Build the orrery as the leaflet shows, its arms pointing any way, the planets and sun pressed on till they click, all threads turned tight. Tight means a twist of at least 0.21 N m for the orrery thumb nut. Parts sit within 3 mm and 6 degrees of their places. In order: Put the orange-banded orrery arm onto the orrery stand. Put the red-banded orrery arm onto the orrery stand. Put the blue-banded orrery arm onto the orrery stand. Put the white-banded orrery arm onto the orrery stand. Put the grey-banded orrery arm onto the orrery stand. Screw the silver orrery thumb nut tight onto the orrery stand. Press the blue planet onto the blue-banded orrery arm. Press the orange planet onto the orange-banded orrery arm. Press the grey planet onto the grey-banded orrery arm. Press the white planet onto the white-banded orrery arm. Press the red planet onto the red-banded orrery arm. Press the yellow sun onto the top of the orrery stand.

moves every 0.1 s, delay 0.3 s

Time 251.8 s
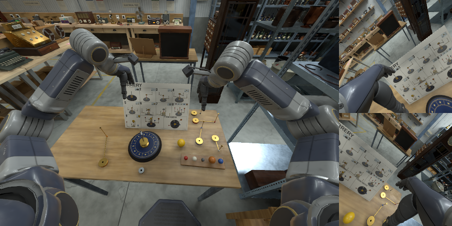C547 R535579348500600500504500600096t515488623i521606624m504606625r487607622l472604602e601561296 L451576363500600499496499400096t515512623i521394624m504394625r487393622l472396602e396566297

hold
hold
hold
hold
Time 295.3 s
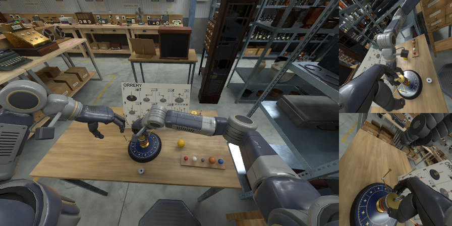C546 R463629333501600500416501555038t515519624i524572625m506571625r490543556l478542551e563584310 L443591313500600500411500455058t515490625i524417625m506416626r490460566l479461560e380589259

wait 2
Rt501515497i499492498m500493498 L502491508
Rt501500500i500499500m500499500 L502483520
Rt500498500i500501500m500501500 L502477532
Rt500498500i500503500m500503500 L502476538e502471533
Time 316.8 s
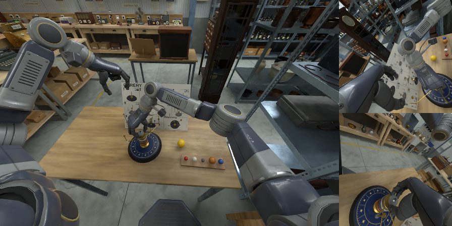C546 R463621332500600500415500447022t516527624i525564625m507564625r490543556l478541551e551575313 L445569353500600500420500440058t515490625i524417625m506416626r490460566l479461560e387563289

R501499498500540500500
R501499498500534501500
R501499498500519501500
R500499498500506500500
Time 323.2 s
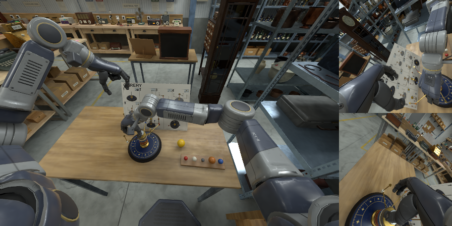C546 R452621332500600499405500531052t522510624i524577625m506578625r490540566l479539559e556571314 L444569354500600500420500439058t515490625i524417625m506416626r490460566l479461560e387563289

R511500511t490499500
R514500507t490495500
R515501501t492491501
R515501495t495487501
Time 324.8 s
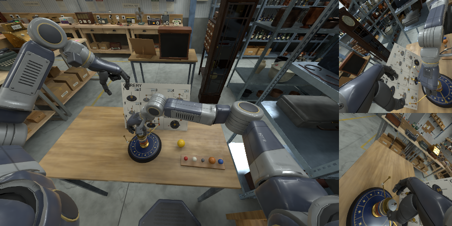C546 R459621333500600500405500532050t514512625i524577625m506578625r490540566l479539559e562571313 L445569353500600500420500440058t515490625i524417625m506416626r490460566l479461560e387563289

R487499504t501514499e488497501
R491499510t498515499
R496500513
R502500514501500500500t493507499
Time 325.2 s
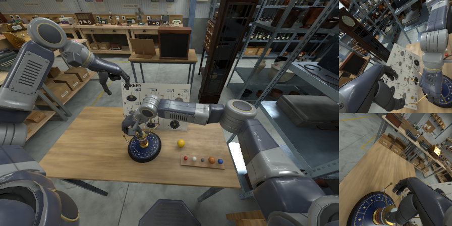C546 R453621332500600499405500532053t519510625i524577625m506578625r490540566l479539559e557570315 L444569354500600500420500439058t515490625i524417625m506416626r490460566l479461560e387563289

R507500511t493502499
R510500508t494498500
R512499503t496495501
R513499498t498493501
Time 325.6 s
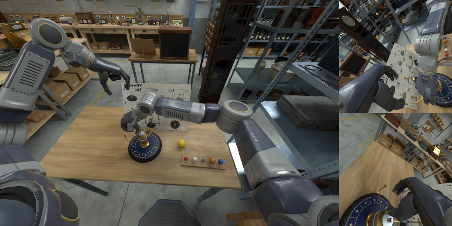C546 R452622336500600500405500532038t516525623i524577625m506578625r490540566l479539559e554571314 L445569354500600500420500439058t515490625i524417625m506416626r490460566l479461560e387563289

R512500494t500491501
R510500490t502489501
R506500486t505488502
R501500485t506490501e503498500
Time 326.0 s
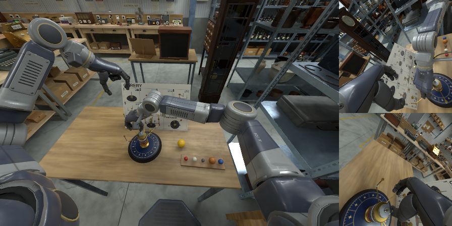C546 R457621338500600500405500532037t510525623i524577625m506578625r490540566l479539559e558571314 L445569353500600500420500440058t515490625i524417625m506416626r490460566l479461560e387563288

R496500485t509494501e497496501
R491499487t510500501
R487499491t509504501
R486499497t507508500
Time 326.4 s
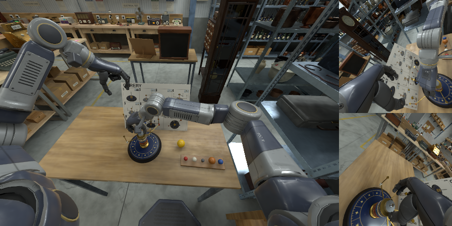C546 R458622334500600500405500532052t509510624i524577625m506578625r490540566l479539559e560571313 L445569353500600500420500440058t515490625i524417625m506416626r490460566l479461560e386563288

R488499503t504511500
R491499507t500513499
R495498511t496513499
R500498513t494511499
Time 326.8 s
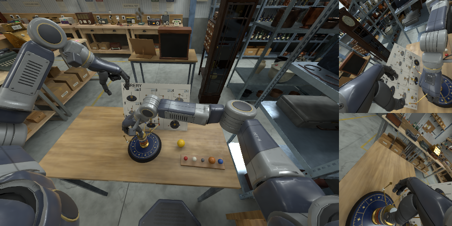C546 R454622332501600500405501531056t521507625i524577625m506578625r490540566l479539559e557571314 L444569353500600500420500439058t515490625i524417625m506416626r490460566l479461560e387563289

R506499513t492506500
R510500509t490501500
R513500505t490497501
R514500500t491493501
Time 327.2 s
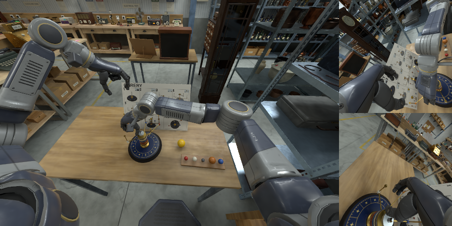C546 R452621336500600499405500532040t523523623i524577625m506578625r490540566l479539559e554571314 L445569354500600500420500440058t515490625i524417625m506416626r490460566l479461560e387563289

R513500495t494489501
R510500490t498487501e508497500
R506500486t502486501
R502500485t504488501
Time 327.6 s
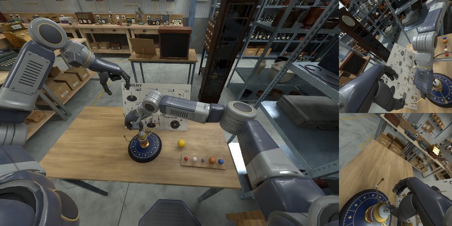C546 R457621338500600500405500532036t511527623i524577625m506578625r490540566l479539559e558572314 L445569353500600500420500440058t515490625i524417625m506416626r490460566l479461560e387563289

R496500485t508493501
R491499488t509498501
R488499492t509503501
R487499497t508508501
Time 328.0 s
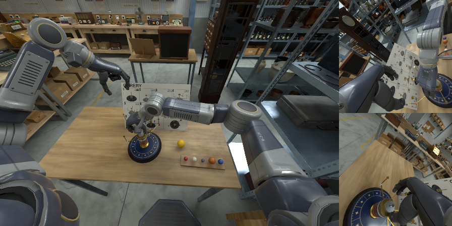C546 R458621334500600500405500532052t507510624i524577625m506578625r490540566l479539559e560571313 L445569353500600500420500440058t515490625i524417625m506416626r490460566l479461560e387563288

R487499502t506512500
R489499507t502515500
R493498511t498518499
R499499513t495517499
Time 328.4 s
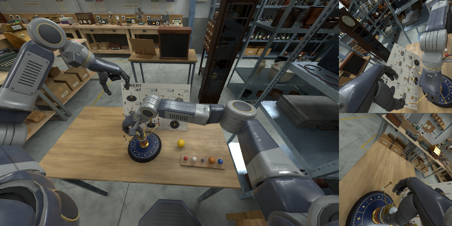C546 R454622332501600500405501532059t519503625i524577625m506578625r490540566l479539559e557571314 L444569353500600500420500439058t515490625i524417625m506416626r490460566l479461560e387563289

R505499514t490513499
R510499513t487511499
R513500511t484508499
R515500508t481504500e511498500
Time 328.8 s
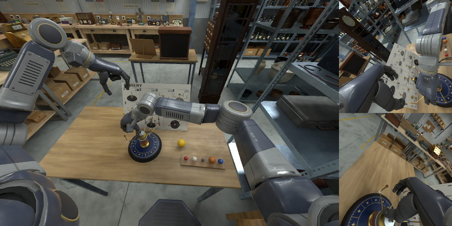C546 R452622335500600499405501532048t528514624i524577625m506578625r490540566l479539559e554571315 L445569354500600500420500440058t515490625i524417625m506416626r490460566l479461560e387563289

R516499505t478500500
R517499502t476495501
R517500496t474487501
R517500495t474480502
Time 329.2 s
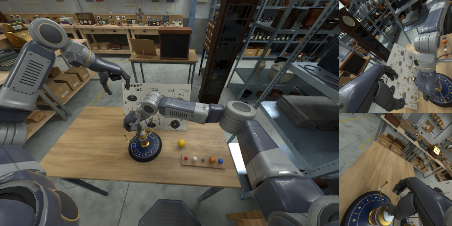C546 R455621336499600499405500532032t530530622i524577625m506578625r490540566l479539559e557571315 L445569354500600500420500439058t515490625i524417625m506416626r490460566l479461560e388563290

R515500499t474473502
R513499503t475465502
Rt476459501
Rt476453500
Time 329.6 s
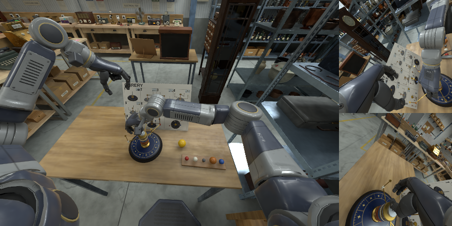C546 R459621332499600499405499532020t519543619i524577625m506578625r490540566l479539559e563571314 L445569354500600500420500440058t515490625i524417625m506416626r490460566l479461560e389563289

Rt476448499
Rt478450498
Rt482454496
hold
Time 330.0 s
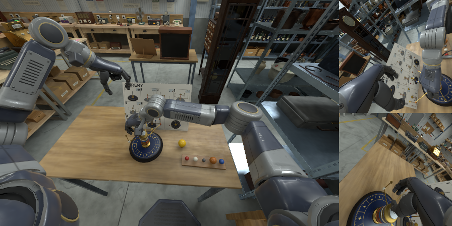C546 R459621332498600499405499531023t515540620i524577625m506578625r490540566l479539559e564572314 L446569354500600500420500440058t515490625i524417625m506416626r490460566l479461560e389562289

R510501504t486462495
R505501501t487464496
R500502499t489466496
R497501498t492470496
